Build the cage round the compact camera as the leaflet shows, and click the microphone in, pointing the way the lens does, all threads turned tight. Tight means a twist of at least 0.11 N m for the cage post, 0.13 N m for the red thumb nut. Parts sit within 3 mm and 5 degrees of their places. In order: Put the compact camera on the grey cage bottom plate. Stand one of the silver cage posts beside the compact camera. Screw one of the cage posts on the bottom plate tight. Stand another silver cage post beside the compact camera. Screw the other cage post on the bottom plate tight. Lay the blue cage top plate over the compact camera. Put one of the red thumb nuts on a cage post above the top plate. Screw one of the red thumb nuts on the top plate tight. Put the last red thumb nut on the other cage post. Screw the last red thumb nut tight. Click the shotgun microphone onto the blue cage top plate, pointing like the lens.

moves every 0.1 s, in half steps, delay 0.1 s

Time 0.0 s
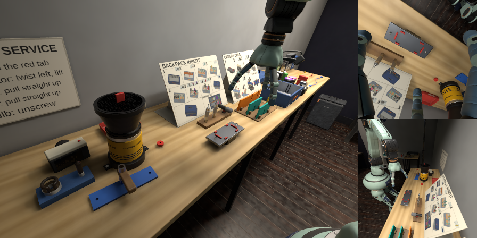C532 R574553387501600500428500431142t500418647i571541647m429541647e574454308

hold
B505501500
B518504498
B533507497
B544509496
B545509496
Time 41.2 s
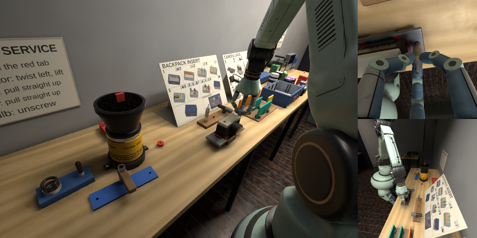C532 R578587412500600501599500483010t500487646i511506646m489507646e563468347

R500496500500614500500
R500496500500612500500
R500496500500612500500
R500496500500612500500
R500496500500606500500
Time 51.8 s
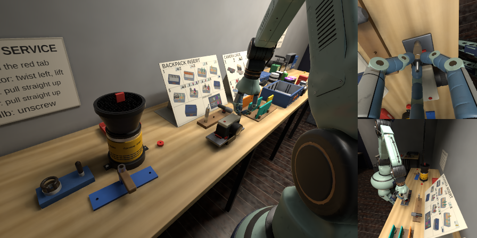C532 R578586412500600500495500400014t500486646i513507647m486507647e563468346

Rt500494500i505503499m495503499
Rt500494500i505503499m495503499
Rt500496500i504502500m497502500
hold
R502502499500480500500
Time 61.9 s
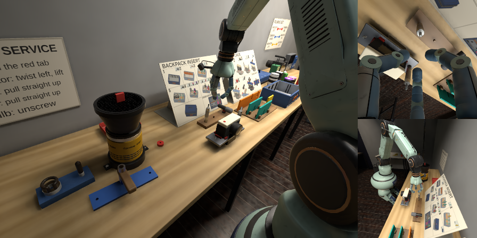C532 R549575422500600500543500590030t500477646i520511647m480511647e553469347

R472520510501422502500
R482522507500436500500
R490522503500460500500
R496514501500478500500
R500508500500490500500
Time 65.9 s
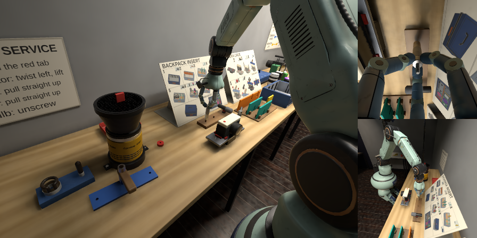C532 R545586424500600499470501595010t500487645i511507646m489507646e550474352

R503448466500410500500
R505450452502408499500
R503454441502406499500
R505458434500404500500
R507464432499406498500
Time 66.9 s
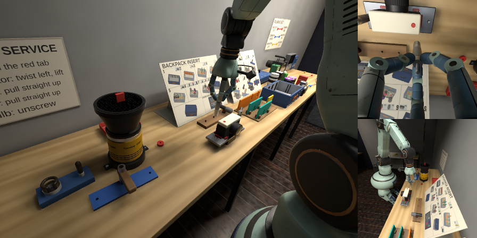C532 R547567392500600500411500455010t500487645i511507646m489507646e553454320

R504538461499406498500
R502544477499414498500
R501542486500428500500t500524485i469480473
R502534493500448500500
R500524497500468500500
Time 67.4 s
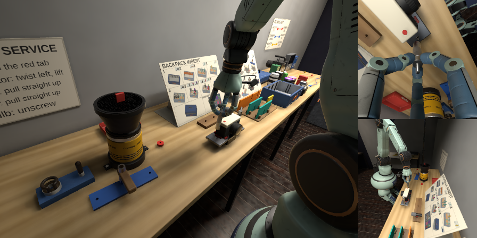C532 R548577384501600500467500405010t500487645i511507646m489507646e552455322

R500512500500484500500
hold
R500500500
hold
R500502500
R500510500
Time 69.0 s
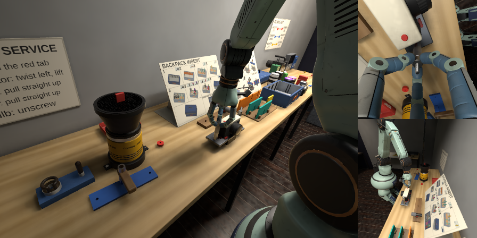C532 R548586384501600500476500403010t500487645i511506646m489506646e551457328

hold
R500502500
R500502500500508500500
R500502500500546500500
R500502500500586500500
R500502500500606500500
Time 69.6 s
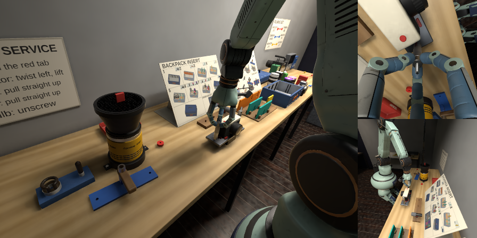C532 R548586384501600500455501411010t500487645i511507646m489507646e551457328

R500502500498612501500
R500502500498612501500
R500502500500612500500
R500502500500612500500
R500502500498612501500
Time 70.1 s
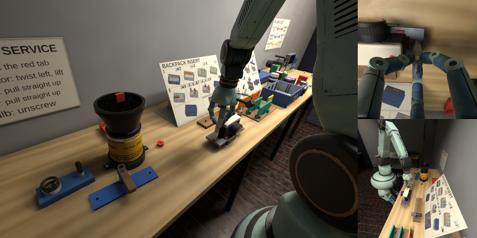C532 R548586384501600500400501492010t500487645i511506646m489506646e551458328

R500502500498612501500
R500502500500612500500
R500502500500612500500
R500502500498612501500
R500502500498614501500
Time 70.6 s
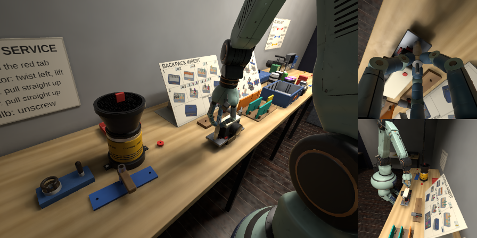C532 R548586384500600500443500582010t500487645i511506646m489507646e551458328

R500502500498612501500
R500502500500612500500
R500502500500612500500
R500502500498610501500
R500500500498612501500
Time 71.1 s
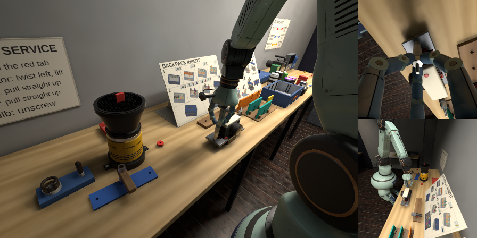C532 R548586384499600500542500591010t500487645i511506646m489507645e551457328

R500500500498614501500
R500502500500612500500
R500500500500610500500
R500500500498610501500
R500500500498610501500
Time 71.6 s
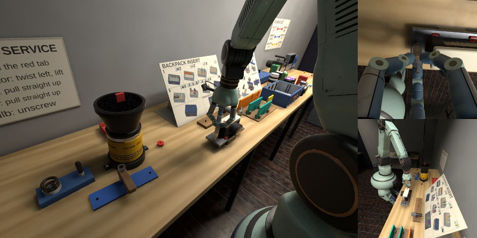C532 R548586384499600501600500509010t500487645i511506646m489507645e551457328

R500500500500610500500
R500500500500610500500
R500500500498610501500
R500500500498612501500
R500500500499602498500
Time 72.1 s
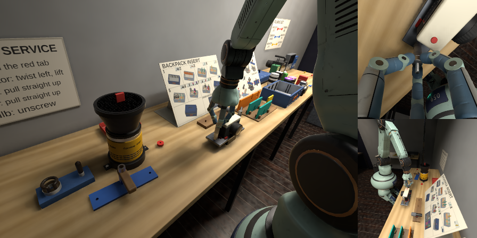C532 R548586384500600501559501419010t500487645i511506646m489506645e551457328

R500500500499564498500
R500500500500522500500
hold
hold
R500500500500500500500t500513493i482489488m517490489
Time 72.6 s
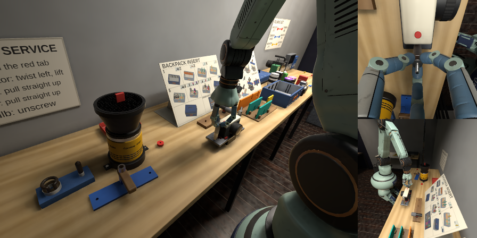C532 R548586384501600501523500403012t500486646i512507646m488507646e551457328

Rt500501500i499500500m501500500
Rt500498500i502501500m498501500
Rt500496500i503502500m497502500
Rt500495500i505503500m495503500
Rt500494500i505503500m495503500
Rt500497500
hold
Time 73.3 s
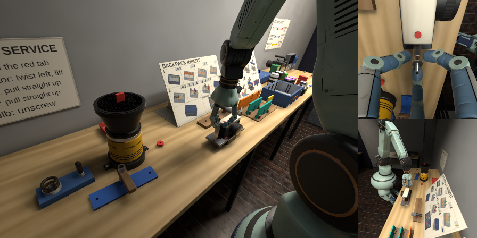C532 R548586384501600501523500403025t500479646i518510646m482510646e551457328

R500500500500476500500
R500500500500432500500t500500501
R500500500500400500500
R500500500500390500500
R500500500500388500500
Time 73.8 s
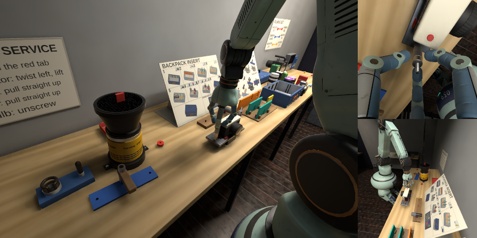C532 R548586384500600500577500437027t500479647i519511646m481511646e551457328

R500500500501388502500
R501500502501386502500
R501500502502388499500
R500500500502388499500
R499500498500388500500
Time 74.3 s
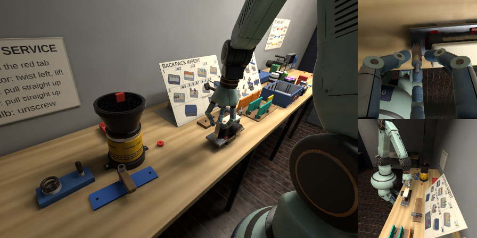C532 R548586385500600501594500535027t500479647i519511646m481511646e551457328

R500500500500388500500
R501500502500388500500
R500500500500388500500
R500500500500388500500
R500500500500386500500
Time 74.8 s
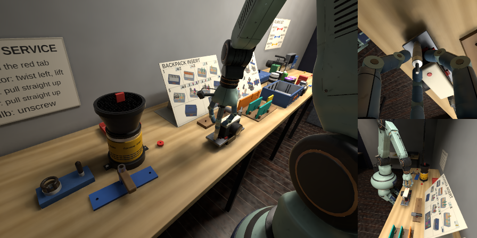C532 R548586384499600500517501599027t500479647i519511646m481511646e551458328

R500500500500388500500
R500500500500390500500
R500500500502390499500
R500500500503388500500
R500500500500390500500
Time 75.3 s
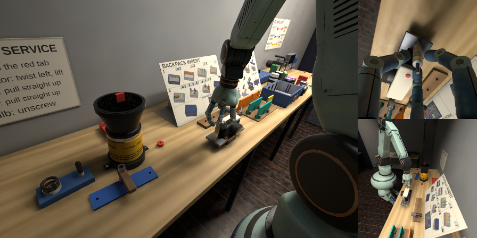C532 R548586384500600500422500563027t500479647i519511646m481511646e551458328

R500500500500390500500
R498502501500390500500
R500500500502390499500
R500500500502388499500
R500500500500388500500
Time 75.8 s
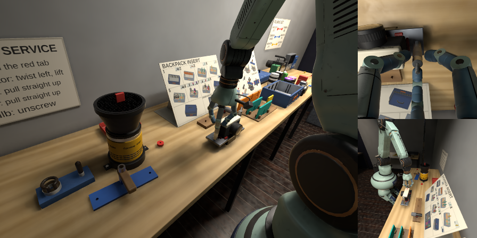C532 R548586385501600500406501465027t500479647i519511646m481511646e551458328

R500500500500388500500
R500500500502390499500
R500500500502390499500
R500500500500414500500
R500500500500458500500
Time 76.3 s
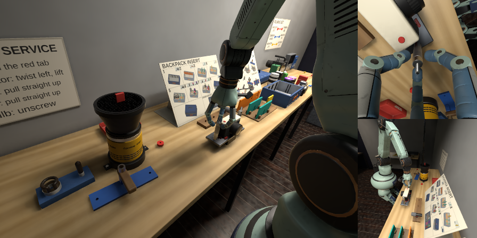C532 R548586385501600500477500403026t500479647i519511646m481511646e551458328

hold
hold
Rt500506500i496498501m503498501
hold
Rt500506499i496498500m504498500
Rt500506500i495497500m505497500
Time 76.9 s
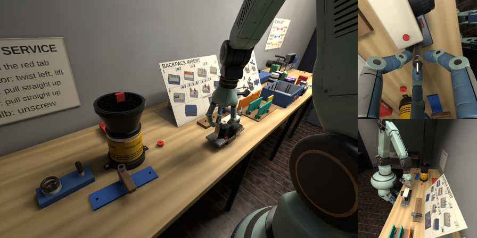C532 R548587385501600500481501402019t500484647i516509647m484509647e551458328

Rt500503500i495497500m505497500
Rt500500499i495497500m505497500
Rt500506497i493496496m506496497
Rt500518491i480489487m519489487
Rt500527484i470483475m530483476
Rt500529481i467481471m533482472
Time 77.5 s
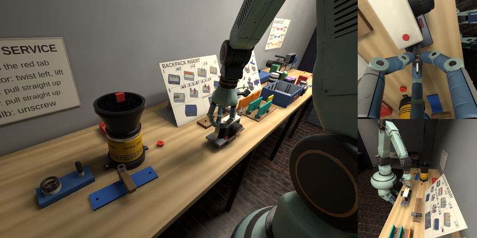C532 R548587385501600500481501402011t500487647i512507647m488507647e551458328

R500500500500508500500
R499498498500546500500
R499498498498588501500t500527482
R500498500498608501500
R500498500500610500500
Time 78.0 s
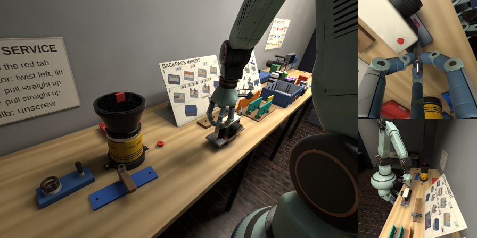C532 R548587385501600500441500419010t500488646i512507646m488507646e551458329

R499498498500610500500
R499498498500614500500
R500498500498612501500
R498498501498612501500
R498498501500612500500
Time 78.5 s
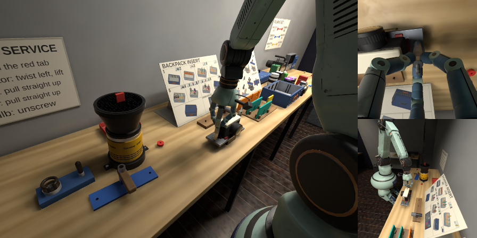C532 R548587384500600499401500511010t500488646i512507646m488507646e551458329

R498498501500612500500
R498498501500614500500
R498498501500612500500
R498498501500610500500
R500498503501612502500
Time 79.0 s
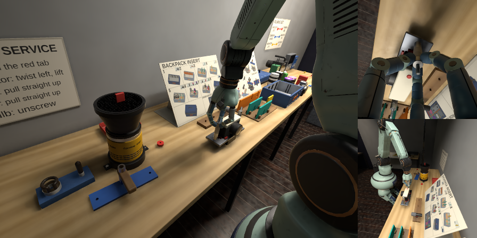C532 R548587384500600499460501591010t500488646i512507646m488507646e551458329

R500498503501612502500
R500498503500612500500
R500498503498612501500
R501498502500612500500
R501498502500612500500
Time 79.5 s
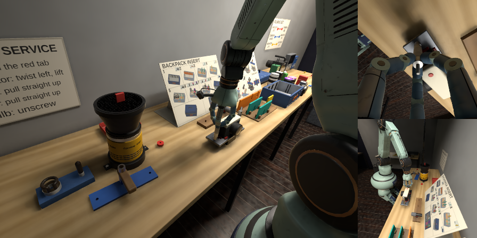C532 R547587384499600499559501581010t500488646i512507646m488507646e551458328

R501498502500612500500
R501496502500610500500i468480472m531481473
R501496502500612500500
R501498502500612500500
R503496500500612500500
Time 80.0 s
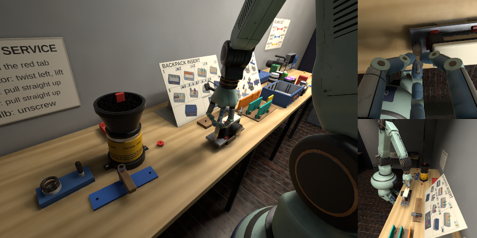C532 R547587385500600500599500490010t500488646i512507646m488506646e551458328

R502496499500612500500
R502496499500612500500
R502496499500610500500
R502496499500606500500
R502496499500566500500
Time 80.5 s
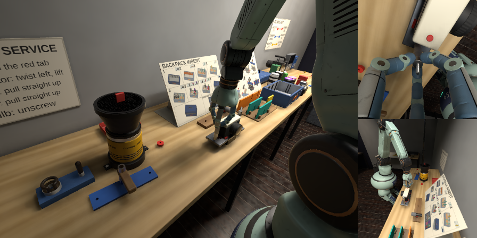C532 R548587385500600501542501409010t500488646i512507646m488506646e551458328

R500496500500524500500
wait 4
R502494499
hold
R500494497
hold
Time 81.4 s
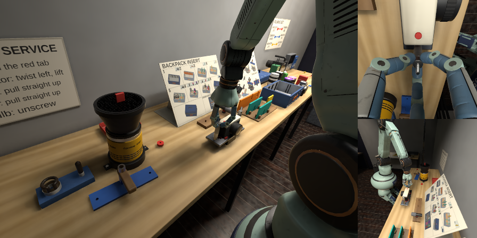C532 R548587385500600501523501403010t500488646i512507646m488506646e551458328

hold
Rt500514492i482488488m518489488
Rt500499500i499500500m501500500
Rt500498500i502501500m498501500
R500494500t500497500i503502500m497502500
Rt500494499i505503499m495504499
Rt500494499i505503499m495504499
Rt500496500i503502500m497502500
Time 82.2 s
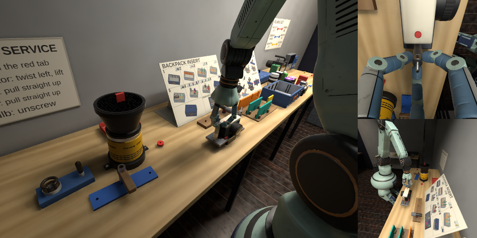C532 R548586385500600501523501403021t500482646i516509647m484509646e551457327

hold
R500500500500474500500
R500500500500430500500
R500500500500400500500
R500500500500390500500
